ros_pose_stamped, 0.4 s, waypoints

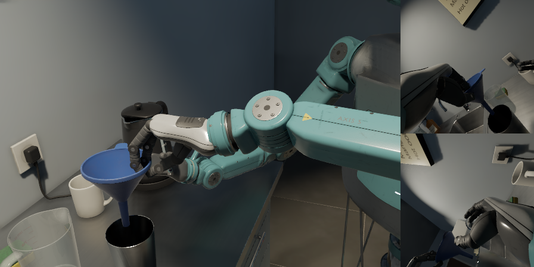R 640 -183 218, 36 70 62, 89 -45 0, 50, tips 15 15 124, 21 80 125, 4 79 125. L 676 -3 297, 52 -32 -79, -66 43 -62, 0, tips 15 -38 124, 20 -51 126, 4 -52 125. Camera 759 522 600, -29 -85 -43, -93 36 -8
right_pose: {position: {x: 0.6398, y: -0.1830, z: 0.2177}, orientation: {x: -0.372, y: -0.228, z: -0.766, w: 0.472}}
right_gripper: {position: 0.0499}
right_thumb: {thumb_x: 0.0149, thumb_y: 0.0145, thumb_z: 0.1243}
right_index: {index_x: 0.0214, index_y: 0.0795, index_z: 0.1251}
right_middle: {middle_x: 0.0036, middle_y: 0.0793, middle_z: 0.1252}
left_pose: {position: {x: 0.6758, y: -0.0026, z: 0.2970}, orientation: {x: -0.454, y: 0.829, z: -0.283, w: 0.162}}
left_gripper: {position: 0.0000}
left_thumb: {thumb_x: 0.0148, thumb_y: -0.0382, thumb_z: 0.1239}
left_index: {index_x: 0.0202, index_y: -0.0510, index_z: 0.1257}
left_middle: {middle_x: 0.0037, middle_y: -0.0519, middle_z: 0.1249}

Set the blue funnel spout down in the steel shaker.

right_gripper: {position: 0.0501}
right_thumb: {thumb_x: 0.0149, thumb_y: 0.0142, thumb_z: 0.1243}
right_index: {index_x: 0.0213, index_y: 0.0797, index_z: 0.1251}
right_middle: {middle_x: 0.0037, middle_y: 0.0794, middle_z: 0.1252}
left_pose: {position: {x: 0.6763, y: -0.0034, z: 0.2658}, orientation: {x: -0.459, y: 0.829, z: -0.284, w: 0.148}}
left_thumb: {thumb_x: 0.0160, thumb_y: -0.0505, thumb_z: 0.1196}
left_index: {index_x: 0.0197, index_y: -0.0421, index_z: 0.1223}
left_middle: {middle_x: 0.0042, middle_y: -0.0488, middle_z: 0.1229}
